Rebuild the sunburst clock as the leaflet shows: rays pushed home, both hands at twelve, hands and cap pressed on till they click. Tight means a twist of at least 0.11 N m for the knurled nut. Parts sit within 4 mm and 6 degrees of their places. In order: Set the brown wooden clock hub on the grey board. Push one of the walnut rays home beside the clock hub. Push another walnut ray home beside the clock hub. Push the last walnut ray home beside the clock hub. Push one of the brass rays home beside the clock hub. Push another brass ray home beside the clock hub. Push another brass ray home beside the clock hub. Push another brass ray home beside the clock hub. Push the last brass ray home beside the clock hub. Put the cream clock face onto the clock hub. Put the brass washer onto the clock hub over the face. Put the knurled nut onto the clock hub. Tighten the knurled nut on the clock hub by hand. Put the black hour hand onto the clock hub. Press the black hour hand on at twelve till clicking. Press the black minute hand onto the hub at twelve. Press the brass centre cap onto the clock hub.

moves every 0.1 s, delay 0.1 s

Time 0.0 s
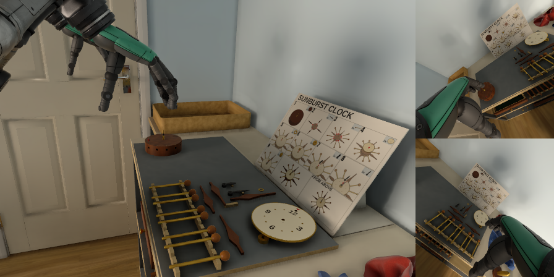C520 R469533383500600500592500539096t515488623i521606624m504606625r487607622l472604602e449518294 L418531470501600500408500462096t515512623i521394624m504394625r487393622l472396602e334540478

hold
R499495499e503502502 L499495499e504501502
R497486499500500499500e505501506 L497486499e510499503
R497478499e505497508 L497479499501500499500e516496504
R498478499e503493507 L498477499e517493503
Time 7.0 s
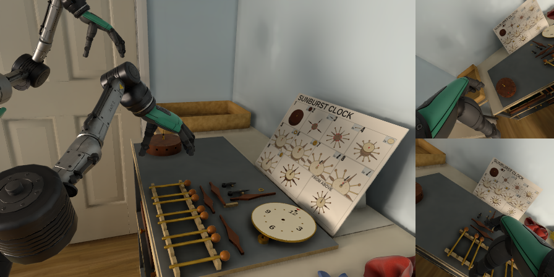C520 R475573432494598516594500535096t515488623i521606624m504606625r487607622l472604602e446557336 L414522518500600500406500466096t515512623i521394624m504394625r487393622l472396602e343540530

B516573491
B516573492
B515571492
B515568492
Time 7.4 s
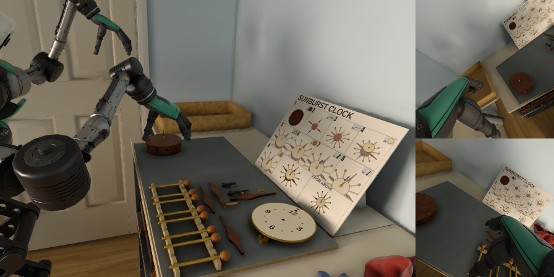C520 R472573456494598516594500533096t515488623i521606624m504606625r487607622l472604602e441557357 L413522543500600500405500468096t515512623i521394624m504394625r487393622l472396602e342540553

R500499499 B514564492
B513559493
B511553494
B510546495
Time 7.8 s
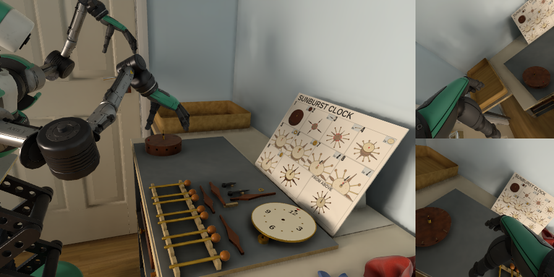C520 R470573479494599516595500531096t515488623i521606624m504606625r487607622l472604602e437557381 L413522567500600499405500470096t515512623i521394624m504394625r487393622l472396602e341540579

B508538495
B506530496
B505521497
B503512499
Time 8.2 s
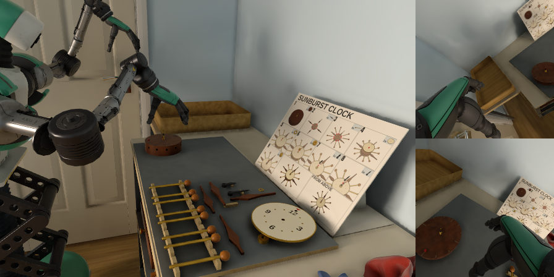C520 R469573492495599516595500530096t515488623i521606624m504606625r487607622l472604602e434556397 L412522581500600499404500471096t515512623i521394624m504394625r487393622l472396602e342540596

hold
hold
hold
hold
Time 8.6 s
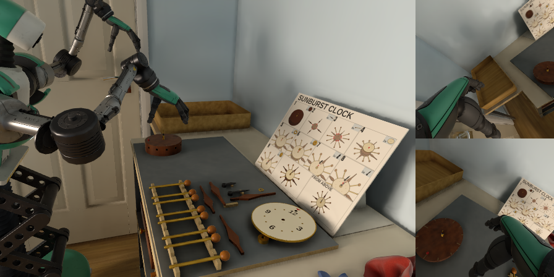C520 R469573493495598516595500530096t515488623i521606624m504606625r487607622l472604602e434556399 L412522582500600500404500471096t515512623i521394624m504394625r487393622l472396602e342540599

hold
hold
hold
hold
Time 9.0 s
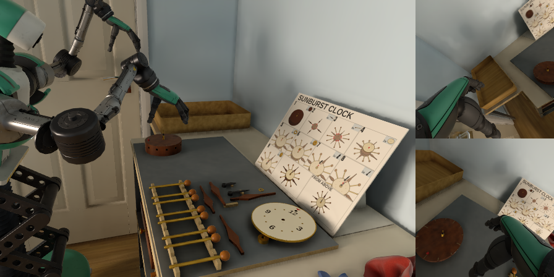C520 R469573494495599516595500530096t515488623i521606624m504606625r487607622l472604602e434557399 L412522583500600500404500471096t515512623i521394624m504394625r487393622l472396602e342540599

hold
Li498500500m500512501r500507501l500501500
Li496500500m500543488r500533498l502518507
Li495500500m501559464r502562474l505549500
